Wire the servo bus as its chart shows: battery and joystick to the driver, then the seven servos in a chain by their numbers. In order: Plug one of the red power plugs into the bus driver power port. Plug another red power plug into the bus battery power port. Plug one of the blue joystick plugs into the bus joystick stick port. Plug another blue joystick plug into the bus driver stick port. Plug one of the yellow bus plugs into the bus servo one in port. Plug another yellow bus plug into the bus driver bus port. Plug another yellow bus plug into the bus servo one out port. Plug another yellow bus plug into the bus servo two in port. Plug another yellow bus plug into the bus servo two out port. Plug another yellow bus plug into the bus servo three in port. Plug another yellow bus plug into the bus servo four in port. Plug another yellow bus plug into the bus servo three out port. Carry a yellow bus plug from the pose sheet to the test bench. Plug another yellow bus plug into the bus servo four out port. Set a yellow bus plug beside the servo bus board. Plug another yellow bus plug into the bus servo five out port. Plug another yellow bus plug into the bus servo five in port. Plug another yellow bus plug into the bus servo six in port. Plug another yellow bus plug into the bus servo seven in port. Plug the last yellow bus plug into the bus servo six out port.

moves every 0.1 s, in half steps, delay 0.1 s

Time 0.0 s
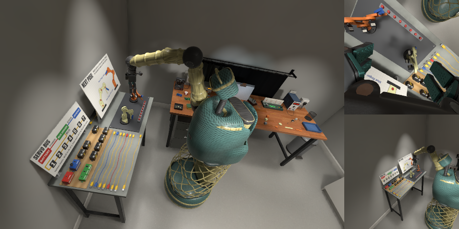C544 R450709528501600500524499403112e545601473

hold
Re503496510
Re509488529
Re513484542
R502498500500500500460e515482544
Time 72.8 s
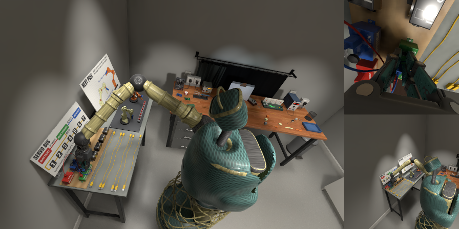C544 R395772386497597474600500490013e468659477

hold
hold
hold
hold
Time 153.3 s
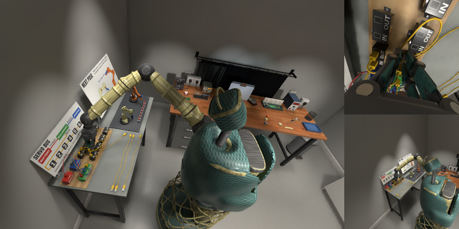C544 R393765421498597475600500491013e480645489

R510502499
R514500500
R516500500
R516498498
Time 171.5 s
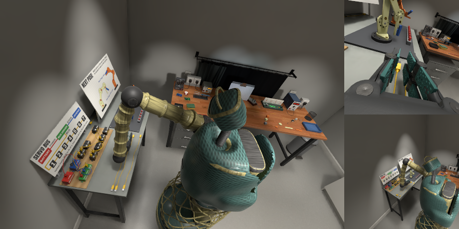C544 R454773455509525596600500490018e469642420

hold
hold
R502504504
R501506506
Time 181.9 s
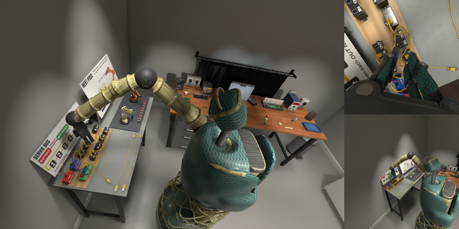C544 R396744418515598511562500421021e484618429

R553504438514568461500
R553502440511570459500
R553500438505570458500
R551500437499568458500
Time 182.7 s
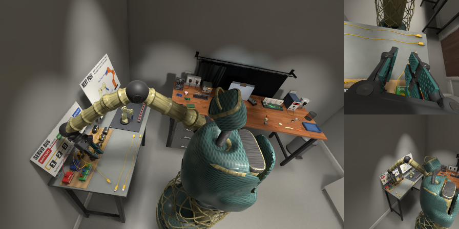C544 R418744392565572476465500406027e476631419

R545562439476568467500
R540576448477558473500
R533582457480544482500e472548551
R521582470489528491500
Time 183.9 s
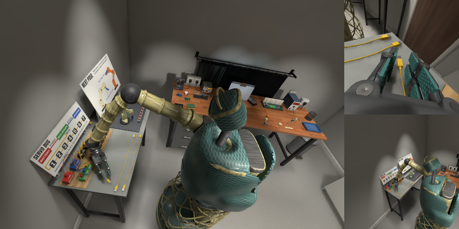C544 R431774375553544427419500442027e465649436

R505500489
R510500481502498502500
R511502477
R510508479
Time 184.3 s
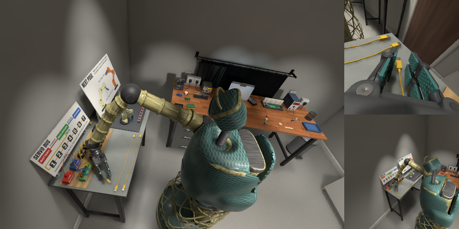C544 R432775372553545428419500441027e465649435

R508512487
R503512494
R502508496
R502504498
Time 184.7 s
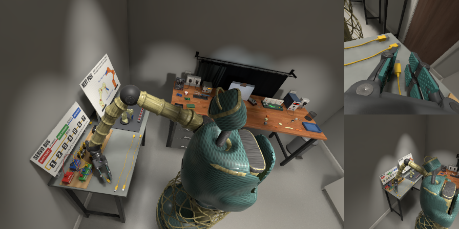C544 R434777369553545428419500441027e464650433

hold
R500500500500500502473
hold
R500500498500500500500
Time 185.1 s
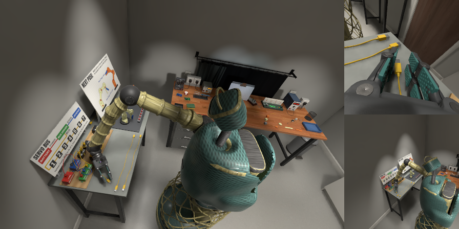C544 R434777369553545428419500441025e464650433

hold
hold
R500500500
hold
hold
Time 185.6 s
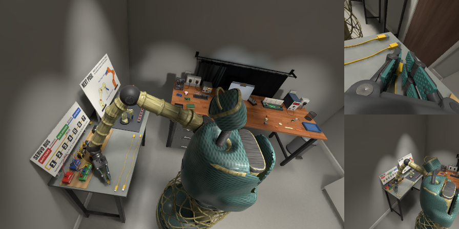C544 R434777369553545428419500441013e464650433

R500484500e507486493
R500464502
R501430506504496502500
R502404518506488505500
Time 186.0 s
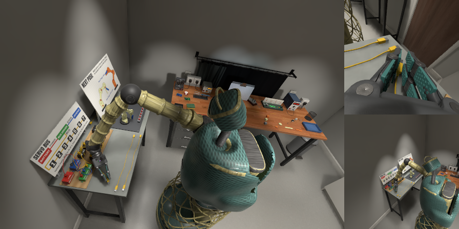C544 R434772369553546428419500441013e466647432

R501388546513470511500e551410472
R502388575520454518500
R502396593525444527500
R503412603525436531500
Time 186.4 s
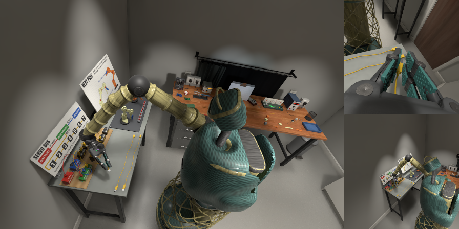C544 R434749381561559447436499423013e476629428

R500442611522432535500
R498474610520432538500
R496492610513432542500
R491496614507432543500
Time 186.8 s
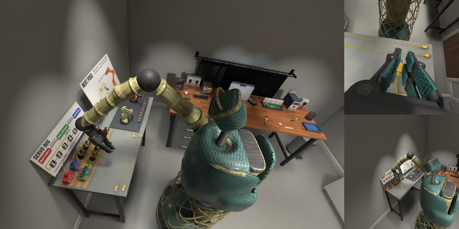C544 R434739404557581486479499402013e489614422

R481498619503434543500e548452521
R468500623499434542500
R456502626493434544500
R448500627487434543500
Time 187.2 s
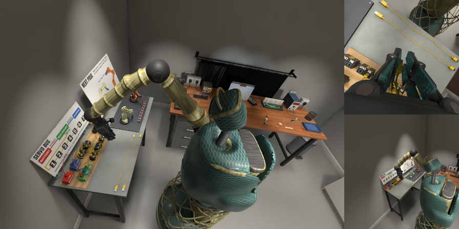C544 R429739429531595507527499404013e498604429

R447500615482436538500
R449500597478436536500e529498632
R446500568474436533500e524506609
R447502542470436531500e512518604
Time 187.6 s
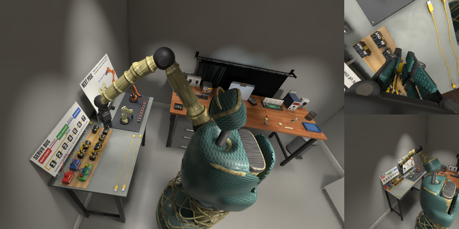C544 R417739452502600499569498427013e505601456

R447514528467434526500e497540612
R447530524463434522500e482568625
R449554520462440516500e470600638
R458572515464448512500
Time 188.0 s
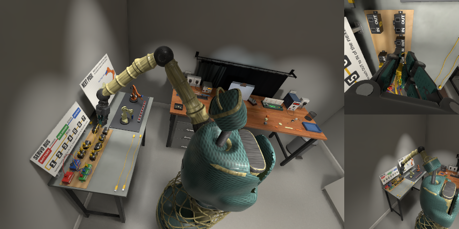C544 R406743457491596472595499467013e504609479

R473580511475464507500
R485576508485480504500
R494556501494492503500
R500536498
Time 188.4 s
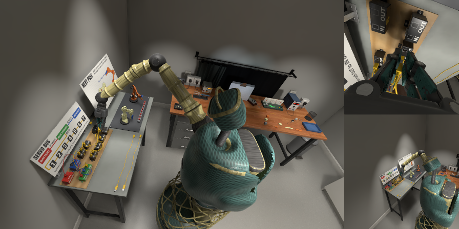C544 R401759460496590456600499490013e496631500

R502516498
hold
hold
hold
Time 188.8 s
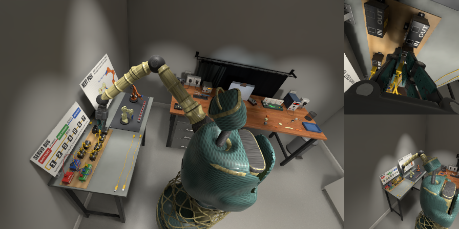C544 R401762460496589456600500490013e495635502

hold
hold
hold
R500500498
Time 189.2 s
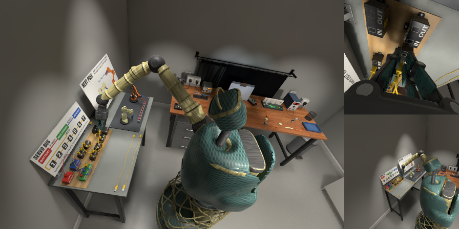C544 R401762460496590456600500490013e495635502

hold
R500498498
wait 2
R502502498
R502506498
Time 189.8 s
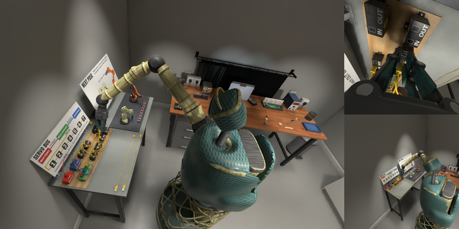C544 R401762459496590456600500490013e495635501

R504508498
R506510499502500500500
R506510499
R506508497
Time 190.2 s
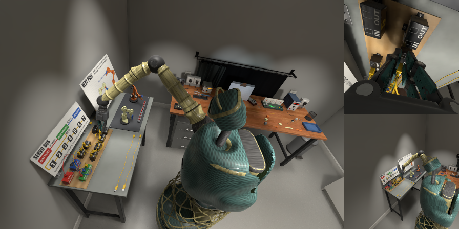C544 R402764459496590456600500490013e495635501

R506508499502498500500
R504508498
R500508498
R500506498
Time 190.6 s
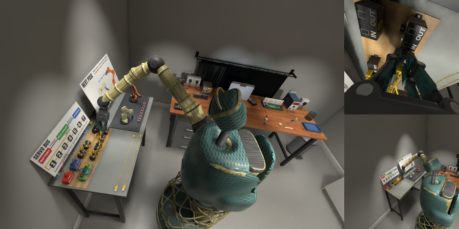C544 R403766459496590457600500491013e494635501

R500506500
R500506500
R500506500
R500506500
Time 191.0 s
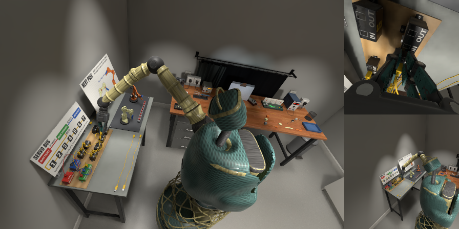C544 R403767459496590457600500491013e493636501

R500508498
R500508498
R500500500
hold
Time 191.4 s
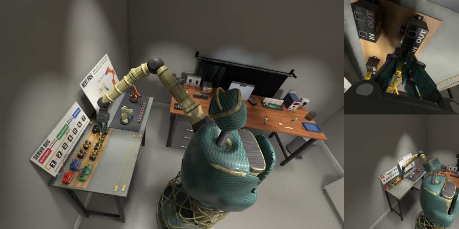C544 R403768459496590457600500491013e493637502

hold
hold
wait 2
R500500498500500500506
R500502498
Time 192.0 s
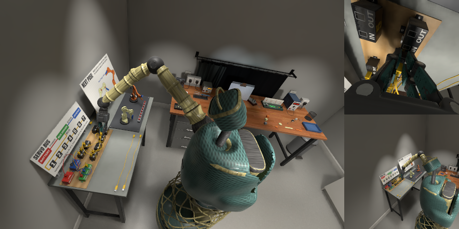C544 R403768459496590457600500491013e493637502

hold
R500504498
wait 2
R500506500
hold
